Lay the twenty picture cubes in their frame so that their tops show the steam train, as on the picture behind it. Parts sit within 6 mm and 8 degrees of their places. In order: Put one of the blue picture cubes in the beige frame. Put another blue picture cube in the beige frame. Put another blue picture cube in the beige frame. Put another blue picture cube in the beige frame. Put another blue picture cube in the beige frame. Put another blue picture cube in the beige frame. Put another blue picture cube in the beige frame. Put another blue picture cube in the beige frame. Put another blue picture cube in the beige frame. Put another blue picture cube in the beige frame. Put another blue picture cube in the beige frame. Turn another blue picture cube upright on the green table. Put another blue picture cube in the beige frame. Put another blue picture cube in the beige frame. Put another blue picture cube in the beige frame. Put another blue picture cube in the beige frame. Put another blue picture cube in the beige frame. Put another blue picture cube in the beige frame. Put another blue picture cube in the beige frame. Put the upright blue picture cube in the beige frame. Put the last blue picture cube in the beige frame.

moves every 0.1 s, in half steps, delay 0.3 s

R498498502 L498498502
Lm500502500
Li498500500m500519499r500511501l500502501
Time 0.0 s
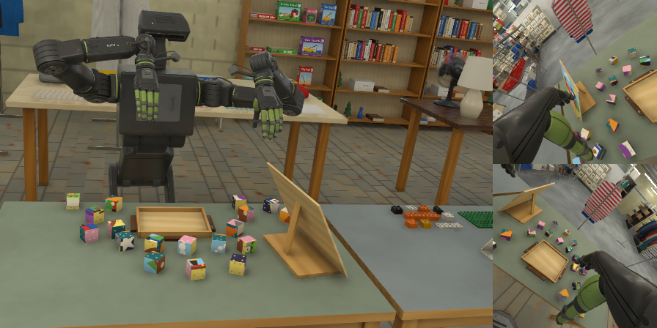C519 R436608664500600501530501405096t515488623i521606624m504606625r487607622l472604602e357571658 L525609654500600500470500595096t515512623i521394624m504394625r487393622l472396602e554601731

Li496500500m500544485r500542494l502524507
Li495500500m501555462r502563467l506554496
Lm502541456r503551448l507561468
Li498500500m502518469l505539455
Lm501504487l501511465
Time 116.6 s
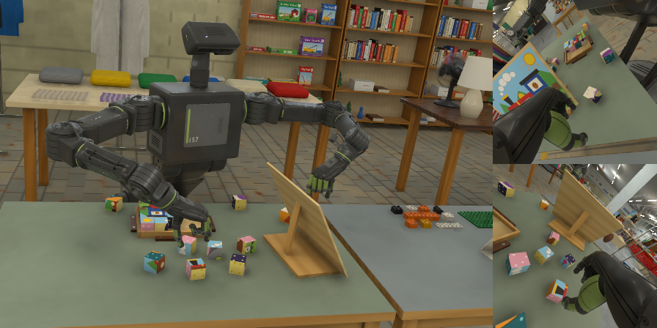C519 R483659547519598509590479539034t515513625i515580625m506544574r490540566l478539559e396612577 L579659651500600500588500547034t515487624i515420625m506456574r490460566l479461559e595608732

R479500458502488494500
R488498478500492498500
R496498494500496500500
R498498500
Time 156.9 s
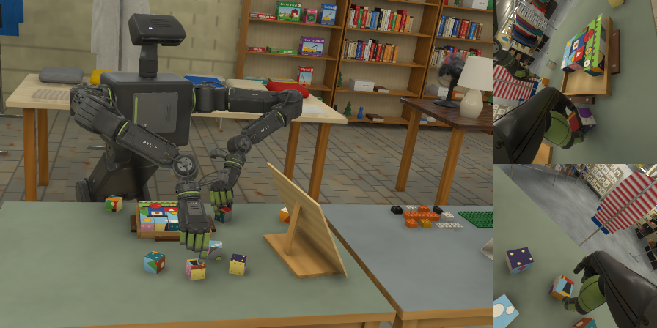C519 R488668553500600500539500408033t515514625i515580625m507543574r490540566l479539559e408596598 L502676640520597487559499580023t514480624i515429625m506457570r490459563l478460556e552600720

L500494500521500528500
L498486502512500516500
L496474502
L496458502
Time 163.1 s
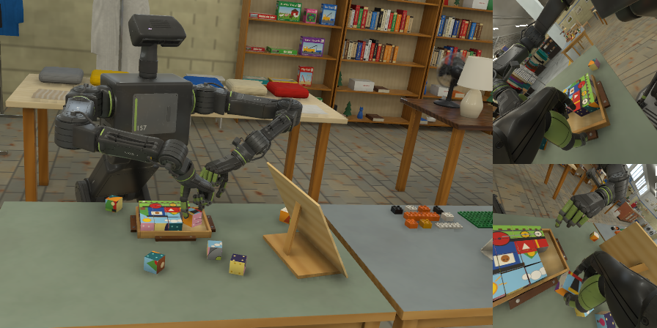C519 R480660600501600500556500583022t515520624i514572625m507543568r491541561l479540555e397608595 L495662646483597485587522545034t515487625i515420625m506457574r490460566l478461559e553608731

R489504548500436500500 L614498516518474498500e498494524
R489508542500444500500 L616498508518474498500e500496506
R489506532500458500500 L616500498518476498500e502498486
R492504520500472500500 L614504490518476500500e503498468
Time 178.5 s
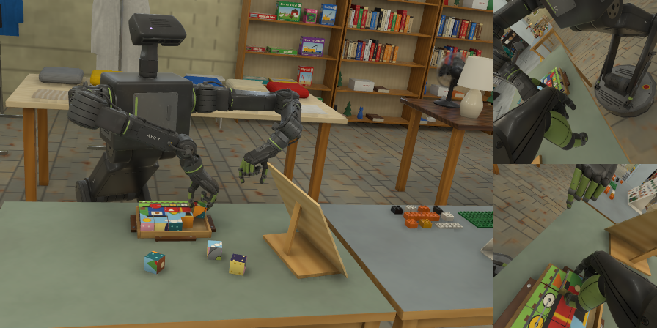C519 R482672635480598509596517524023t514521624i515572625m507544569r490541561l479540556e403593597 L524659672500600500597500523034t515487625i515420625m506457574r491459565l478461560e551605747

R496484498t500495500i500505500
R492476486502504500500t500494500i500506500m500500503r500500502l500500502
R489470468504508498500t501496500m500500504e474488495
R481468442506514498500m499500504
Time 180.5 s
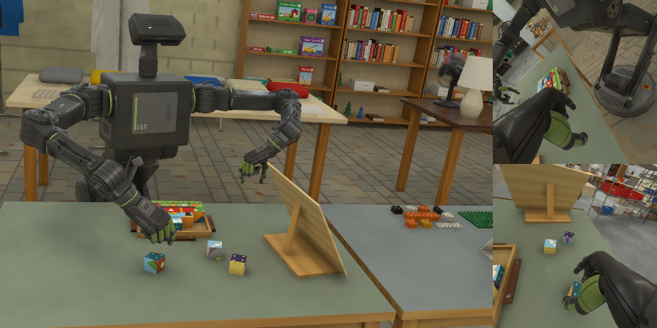C519 R460666558513592537593501464033t515514624i515580625m506544574r490540566l479539559e372610594 L524659672500600500597500523034t515487625i515420625m506457574r491459565l478461560e551605747

R498500494
R498498500
hold
hold
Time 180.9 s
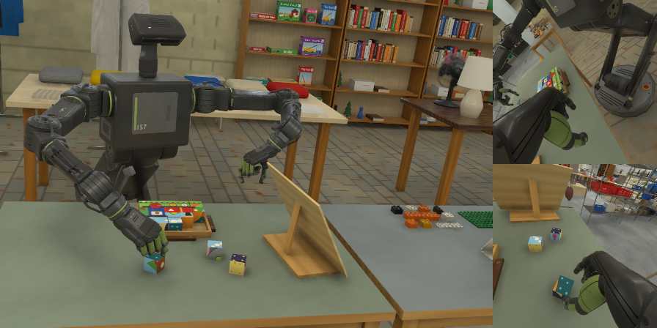C519 R459668552517591538592500460033t515514624i515580625m506544574r490540566l479539559e374612594 L524659672500600500597500523034t515487625i515420625m506457574r491459565l478461560e551605747

hold
R500516502
R500532502t500505500i500495500e510512500
R500540502
R502538500t500505500i500495500
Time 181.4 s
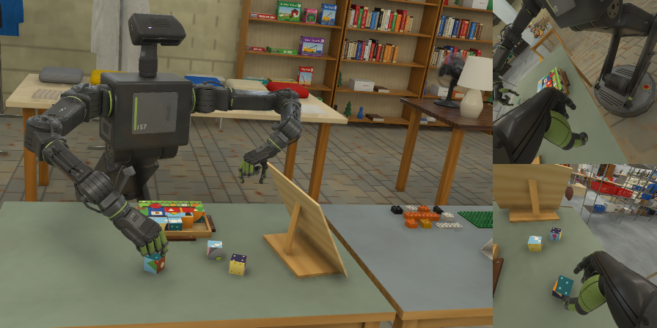C519 R459668552517591537592500460033t515514624i515580625m506544574r490540566l479539559e374613594 L524659672500600500597500523034t515487625i515420625m506457574r491459565l478461560e551605747

R502532502t500504500i500495500
R500518502t500504500i500495500
R498506502t500504500i500495500
Rt500501500i500498500
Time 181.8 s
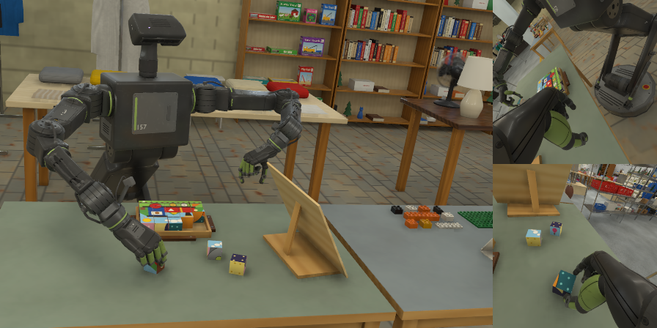C519 R460677553516591538592500460026t515519624i515575625m506544574r490540566l479539559e377617594 L524659672500600500597500523034t515487625i515420625m506457574r491459565l478461560e551605747

Rt500502499i500497499m500500499r500500499l500500499
R498498502496500502500t500504499i500495499m500500498r500501498l500500498
R502490508484500508500m500500497
R504482514468500513500r500501498l500500498
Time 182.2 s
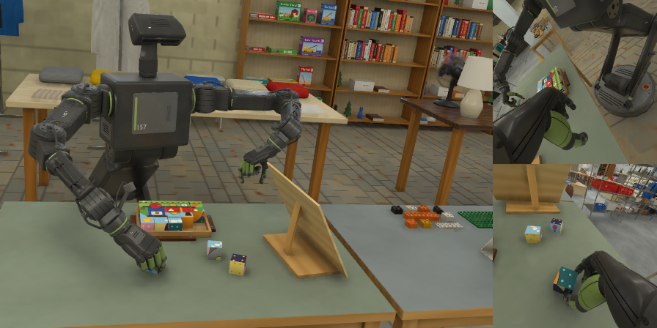C519 R460679553517591537592500460023t515520624i515573626m506544574r490540566l479539559e377618594 L524659672500600500597500523034t515487625i515420625m506457574r491459565l478461560e551605747

R506478520456500519500t500503500m500500498r500500498e480428496
R510478524450500523500e498408500
R511480526448500523500
R509486526452498519500
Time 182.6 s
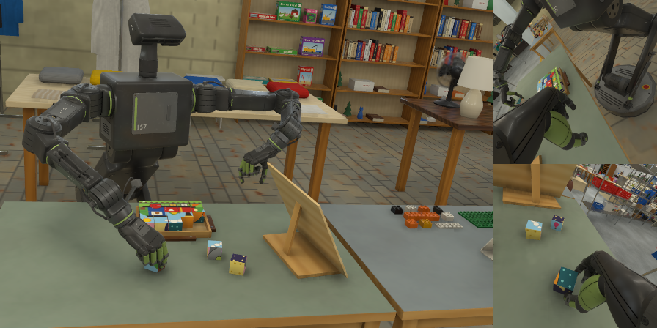C519 R460677554507598517591500460023t515520624i515572625m506544571r490541563l479539557e372608593 L524659672500600500597500523034t515487625i515420625m506457574r491459565l478461560e551605747

R508492524456498519500
R506496522458500519500
R508498520454502519500e524514496
R510502520448502521500e524544492
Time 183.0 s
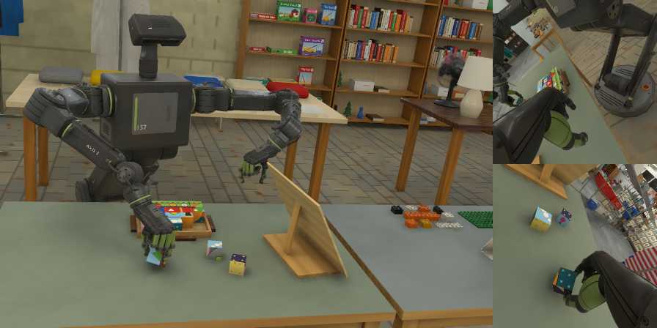C519 R461675559491598481592501461023t515520624i515572625m506544570r490541562l479539557e378591594 L524659672500600500597500523034t515487625i515420625m506457574r491459565l478461560e551605747

R510504522454500517500e532542495
R510504522474500509500
R508504520494500502500
R508506520508500496500
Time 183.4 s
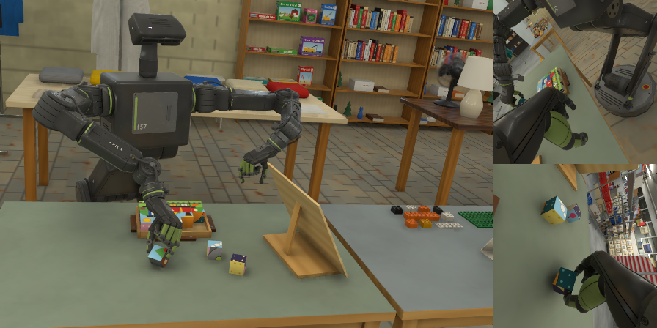C519 R463675562478583449592500460023t515520624i515571625m506544570r490541562l479539557e383597594 L524659672500600500597500523034t515487625i515420625m506457574r491459565l478461560e551605747

R504506516526500491500
R496504504550500481500
R494498496567500471500e442510499
R494496492569500469500e444534499
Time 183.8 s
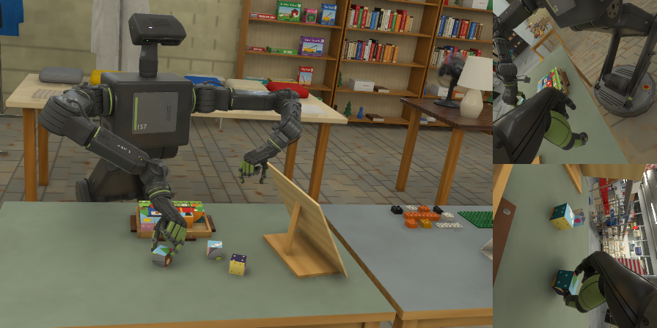C519 R465677566479586454592500460023t515520624i515572625m506544570r490541562l479539557e384598593 L524659672500600500597500523034t515487625i515420625m506457574r491459565l478461560e551605747

R494498490565500469500e452560499
R494494492551500475500e468558501
R496486498526500487500e484530502
R498470502
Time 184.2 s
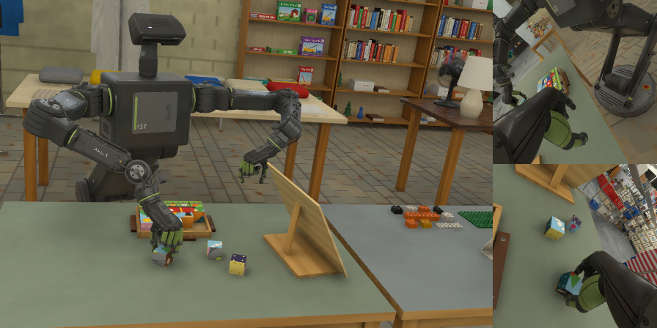C519 R465677567499600500592501460023t515520624i515571625m506544570r490541562l479539557e373604593 L524659672500600500597500523034t515487625i515420625m506457574r491459565l478461560e551604747

R500456504
R502448508498496500500
R504444514498486502500
R508450524498472502500
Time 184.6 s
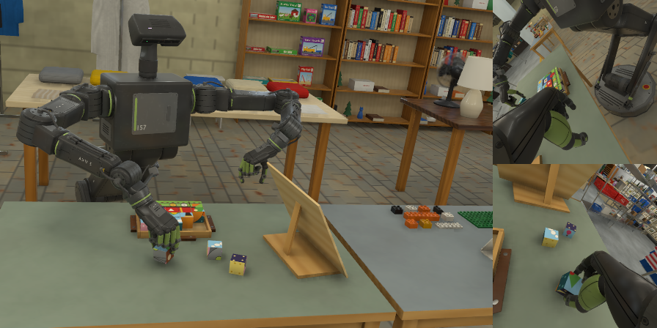C519 R465671567505599511592500460023t515520624i515572625m506544570r490541562l479539557e370607594 L524659672500600500597500523034t515487625i515420625m506457574r491459565l478461560e551605747

R515460538498456502500
R521474548496444502500
R525486557496436500500
R525496561496432500500e542512497
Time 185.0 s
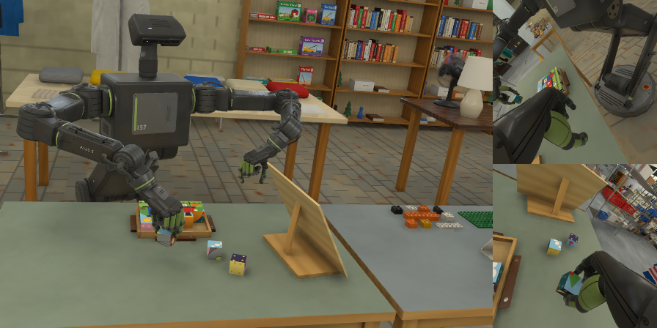C519 R467662570503599510597500474023t515520624i515571625m506544570r490541562l479539557e370604594 L524659672500600500597500523034t515487625i515420625m506457574r491459565l478461560e551605747

R525498563494428500500
R525498563494430498500
R523498562496430498500
R523498562496430498500
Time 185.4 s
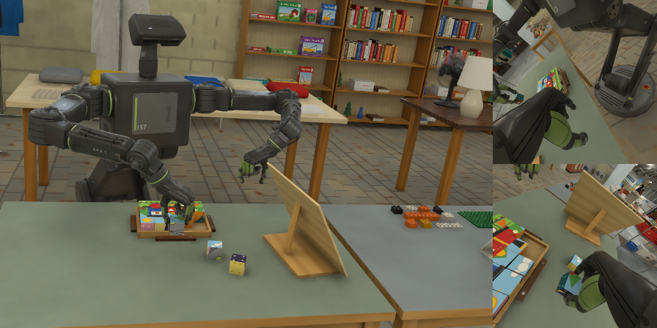C519 R473660584498600506596500529023t515520624i515571625m506544570r490541562l479539557e379607593 L524659672500600500597500523034t515487625i515420625m506457574r491459565l478461560e551605747

R523498560496430496500e568506507
R523500560496430496500e570504511
R521498560496430496500e570506515
R521498560498430496500e574502520
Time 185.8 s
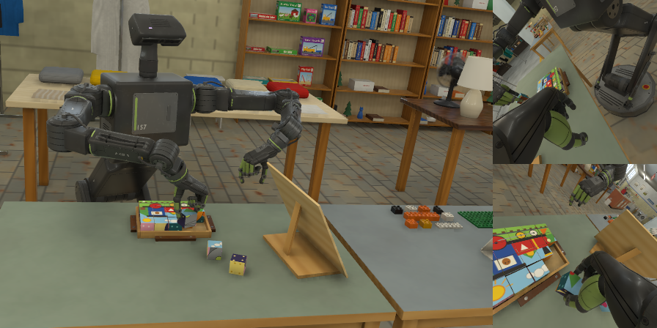C519 R478660597498600502568500573023t515520624i515571625m506544570r490541562l479539557e392610594 L524659672500600500597500523034t515487625i515420625m506457574r491459565l478461560e551605747

R521500558498430494500
R519502556498432494500
R517504552500438496500e565500529
R513506542500450498500e557494527
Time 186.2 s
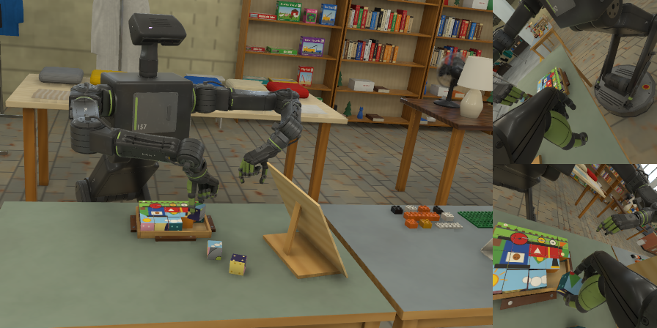C519 R484660610502600499521500598023t515520624i515571625m506544570r490541562l479539557e407611598 L524659672500600500597500523034t515487625i515420625m506457574r491459565l478461560e551605747

R509506530500464498500e542494521
R504504518500478498500 Le500500500
R500500508
R498498502500498500500
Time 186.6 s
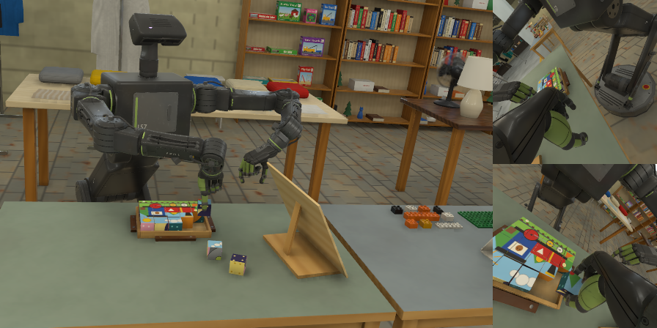C519 R487661620505600501483500599023t515520624i515572625m506544570r490541562l479539557e419610603 L524659672500600500597500523034t515487625i515420625m506457574r491459565l478461560e551605747

hold
hold
hold
R500502500496498522500t501505499
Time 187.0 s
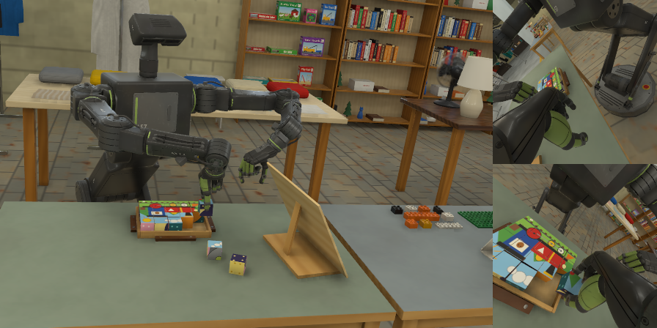C519 R487662621505600501479500598023t515520624i515571625m506544570r490541562l479539557e420610604 L524659672500600500597500523034t515487625i515420625m506457574r491459565l478461560e551604747

R502506500491496542500t501506499m500500499r500500499l500501499
R504506504491496536500
R500508502494498518500
R494518500i501495499m500500499r500501499
R492526500498500502500
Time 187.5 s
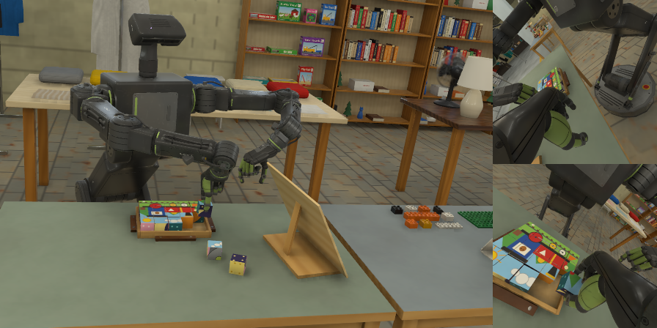C519 R488663620486599497477499597023t515520624i515572625m506544570r490541562l478540556e432610612 L524659672500600500597500523034t515487625i515420625m506457574r491459565l478461560e551604747

R488524498
R486518498
R488520498502500496500
R492524500502500490500
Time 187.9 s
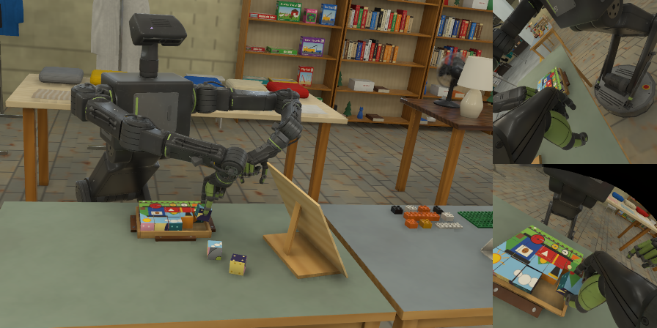C519 R487668620481598495476500597022t515521624i515572625m506544568r490541561l478540556e433613613 L524659672500600500597500523034t515487625i515420625m506457574r491459565l478461560e551604747

R490526498506500476500
R486522498509498464500t500503500i500497500
R488512498509500474500t500501500i500499500
R496500500510500492500t500499500i500501500e490500496
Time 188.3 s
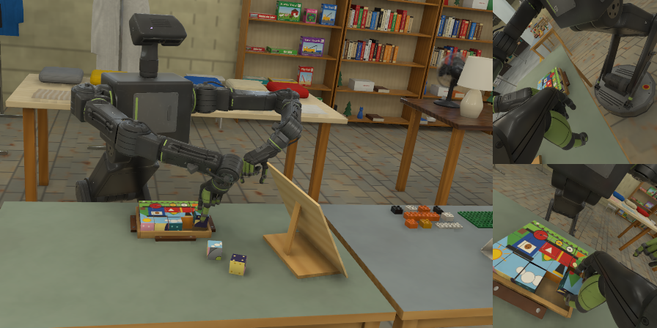C519 R485673620486599496476500597022t515521624i515572625m506544568r490541561l478540556e427616609 L524659672500600500597500523034t515487625i515420625m506457574r491459565l478461560e551604747

R502494500520500502500t500497500i500503500
R506488498532500507500t500495500i500505500
R504486498536500509500t500494500i500507500m500500503r500500502l500500502
R502488504534500509500t500496500i500505500m500500504
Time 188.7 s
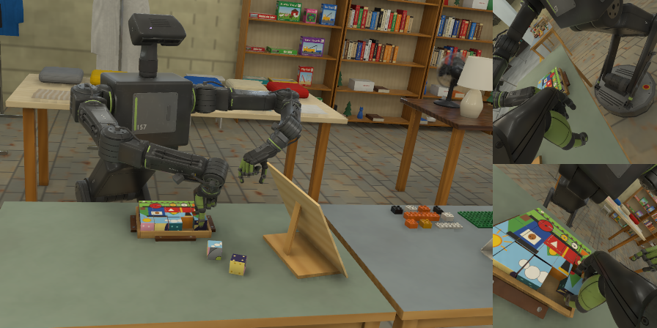C519 R484675620500600504476496597024t515519624i515573625m506544568r490541561l478540556e423618606 L524659672500600500597500523034t515487625i515420625m506457574r491459565l478461560e551605747

R496490516522500506500m500500504
R491496528m500500503r499500502l500500501
R489498528
R490498524r500500502l500500501
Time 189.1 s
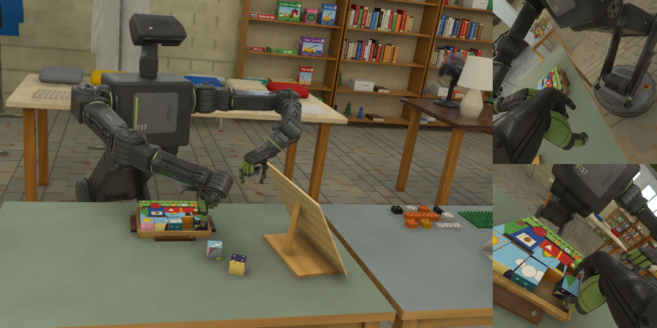C519 R486673621495596529477471593033t515514624i515580625m506544572r490541563l478540557e431622613 L524659672500600500597500523034t515487625i515420625m506457574r491459565l478461560e551605747

R494498516m500500501
R496498506r500499501
R498494500r500499501l501499501
R498490496t500502500
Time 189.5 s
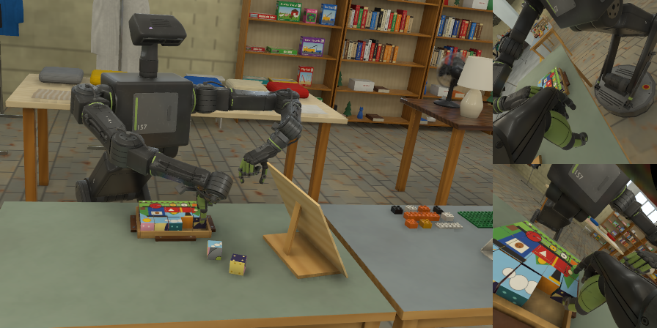C519 R484672626494595530477469592034t515513624i515580625m506544574r490541565l478540558e426623610 L524659672500600500597500523034t515487625i515420625m506457574r491459565l478461560e551605747

R498486496
R498482498500502498500
R494474498498510498500
R488468496498522500500e459482467
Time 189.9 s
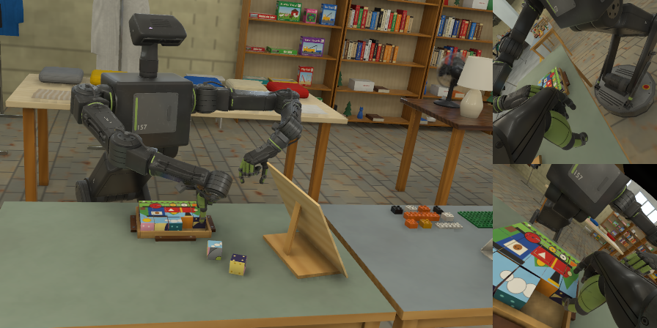C519 R484671626494595530477469592034t515513624i515580625m506544574r490540566l479539559e427622610 L524659672500600500597500523034t515487625i515420625m506457574r491459565l478461560e551605747

R480466492496538500500
R476470490496552500500
R474480487496562498500
R472492487494568500500
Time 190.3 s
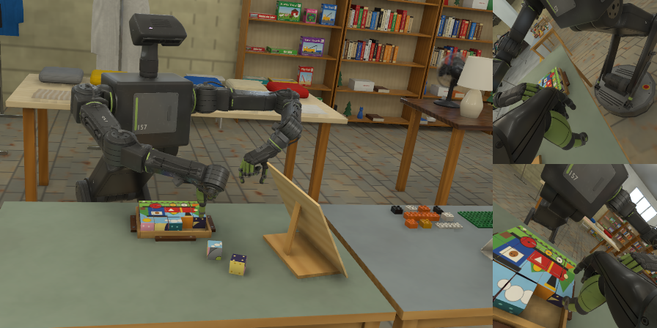C519 R483666625497596529488471595033t515514624i515580625m506544574r490540566l479539559e417619603 L524659672500600500597500523034t515487625i515420625m506457574r491459565l478461560e551605747

R470496487494570500500e387490472
R472498487494570502500
R472498485494570502500
R472498485496572502500
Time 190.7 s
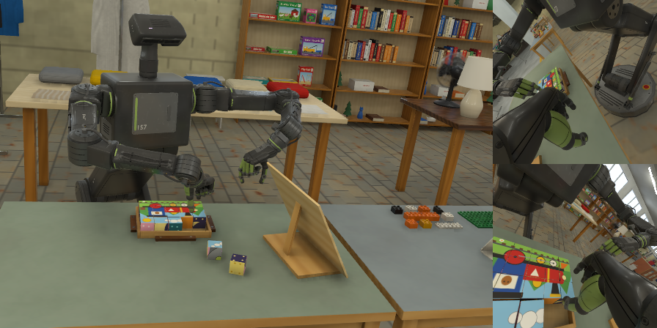C519 R478663622509597523533475591033t515514624i515580625m506544574r490540566l479539559e392618595 L524659672500600500597500523034t515487625i515420625m506457574r491459565l478461560e551605747

R474498487496572504500e418462500
R474498487496570504500e438446503
R478496490498564504500e454444503
R480496492500558504500
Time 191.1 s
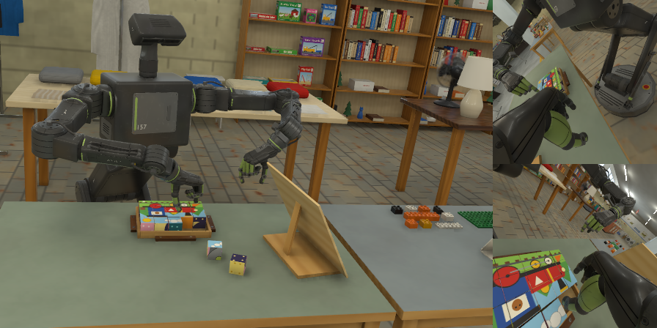C519 R473663618516598512576480562033t515514624i515580625m506544574r490540566l479539559e372613594 L524659672500600500597500523034t515487625i515420625m506457574r491459565l478461560e551604747

R480498492500556504500e478480506
R480498490500556504500 Le500498500
R478498488500560504500
R478496486500566504500
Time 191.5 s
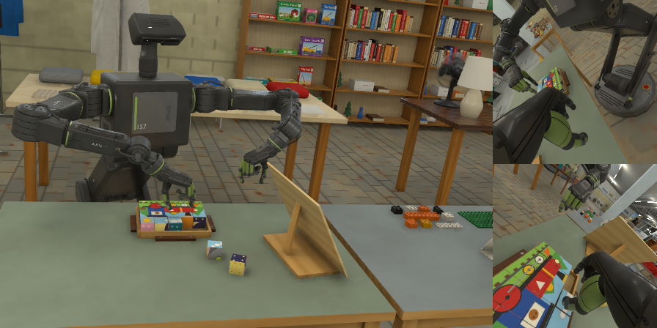C519 R468663615515599503596485522033t515514624i515580625m506544574r490540566l479539559e364603595 L524659672500600500597500523034t515487625i515420625m506457574r491459565l478461560e551605747

R476500484502570506500
R476496484502572504500
R476496484504572504500
R476498486504572504500
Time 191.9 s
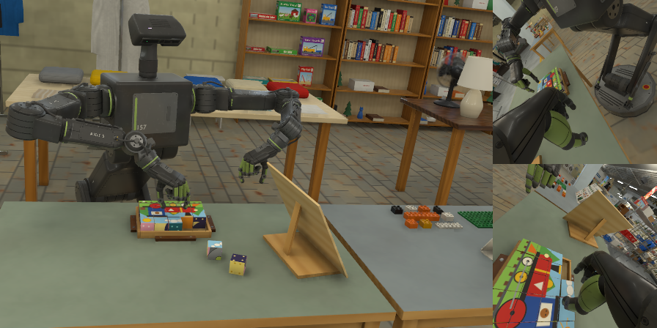C519 R463664613511599497597489476033t515514624i515580625m506544574r490540566l479539559e362607595 L524659672500600500597500523034t515487625i515420625m506457574r491459565l478461560e551604747

R474500485504572504500e548502493
R474504485506570504500
R474506483506570504500
R474512485506564504500
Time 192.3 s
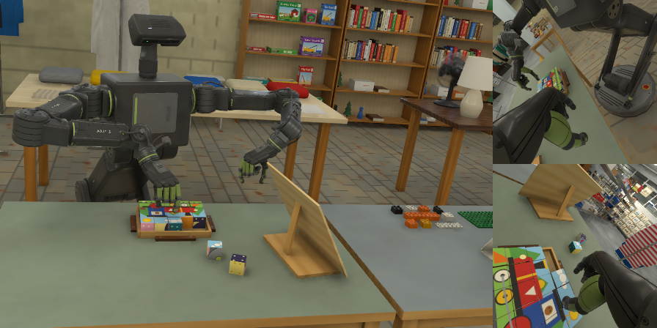C519 R458663609506600495571493430033t515514624i515580625m506544574r490540566l479539559e369609594 L524659672500600500597500523034t515487625i515420625m506457574r491459565l478461560e551604747

R476518488506558504500
R482520492504544502500e530512501
R488516496502528502500
R492508498502514500500
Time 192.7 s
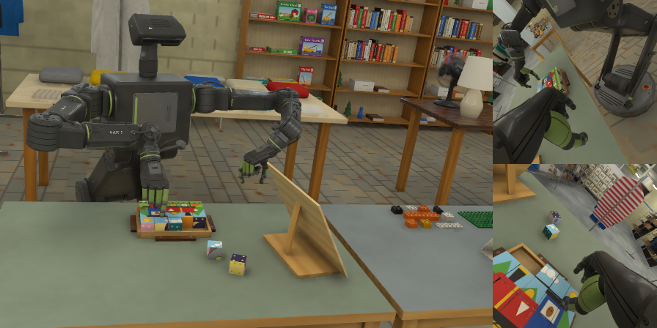C519 R453665605501600498529498404033t515514624i515580625m506544574r490540566l479539559e378612593 L524659672500600500597500523034t515487625i515420625m506457574r491459565l478461560e551604747

R496502500502506500500
hold
hold
R498498500
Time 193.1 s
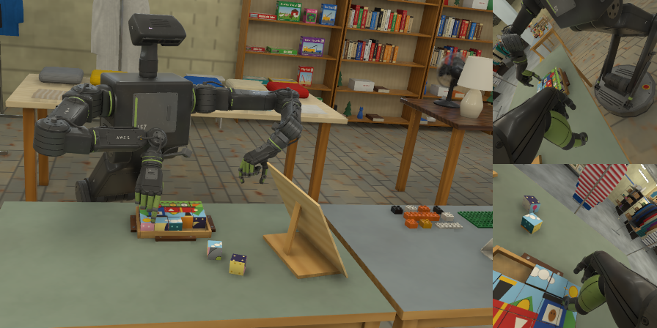C519 R451669604501600500511500401033t515514624i515580625m506544574r490540566l479539559e380614593 L524659672500600500597500523034t515487625i515420625m506457574r491459565l478461560e551604747

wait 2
B503502500
B511507500
B523514500
L506502498500500500500 B535520500
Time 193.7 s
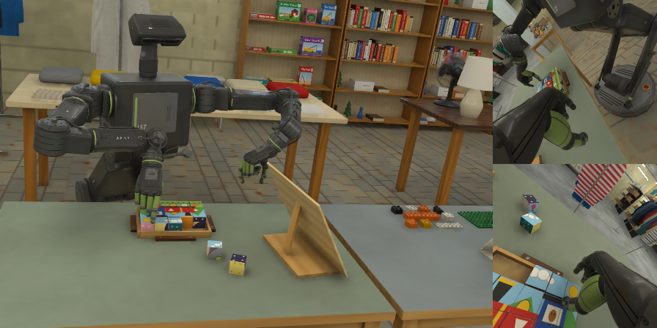C519 R451668604500600500510500401033t515514624i515580625m506544574r490540566l479539559e381614593 L524659672500600500597500523034t515487625i515420625m506457574r491459565l478461560e552604746

R508502496500500502500 B544526501
B550530501
B552531500
B551531500
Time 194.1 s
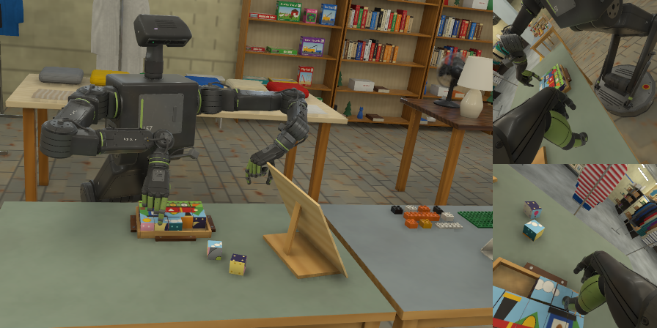C519 R462668599501600500511500401033t515514624i515580625m506544574r490540566l479539559e395614586 L535659666500600500597500523034t515487625i515420625m506457574r491459565l478461560e566604739

B546528501
B539524501
B530518500
B519511500
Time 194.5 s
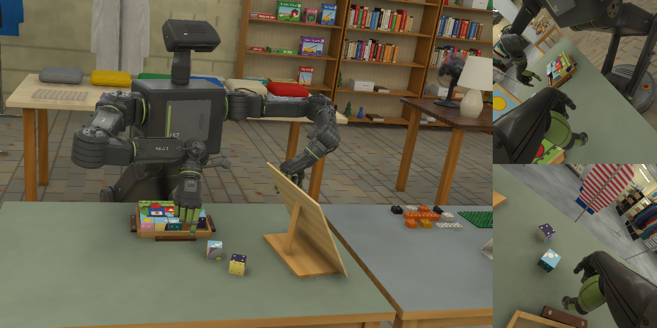C519 R487669586500600500511500401033t515514624i515580625m506544574r490540566l479539559e418613574 L560659654500600500597500523034t515487625i515420625m506457574r491459565l478461560e588604728

hold
hold
R494498502
hold
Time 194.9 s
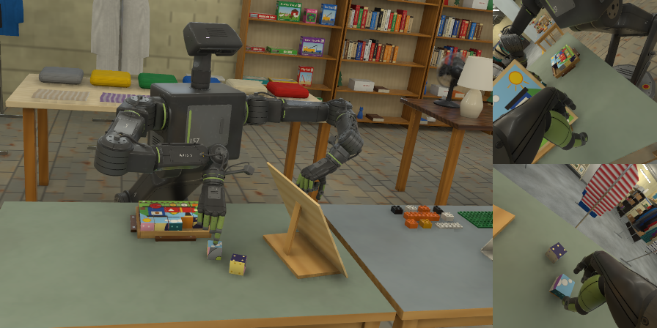C519 R499669581500600500511500401033t515514624i515580625m506544574r490540566l479539559e427613570 L572659648500600500597500523034t515487625i515420625m506457574r491459565l478461560e598604724

L504502496
hold
hold
hold
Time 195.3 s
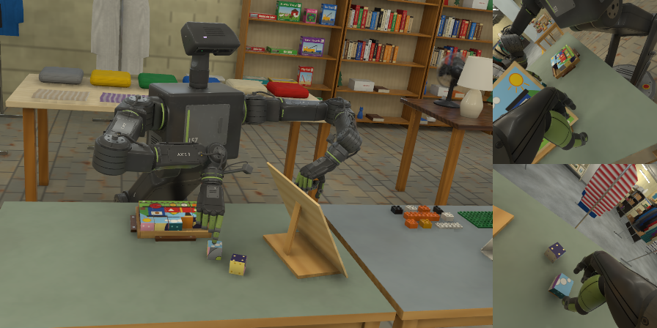C519 R497668581500600500511500401033t515514624i515580625m506544574r490540566l479539559e427614570 L570659649500600500597500523034t515487625i515420625m506457574r491459565l478461560e597604724

hold
R498498500
hold
hold
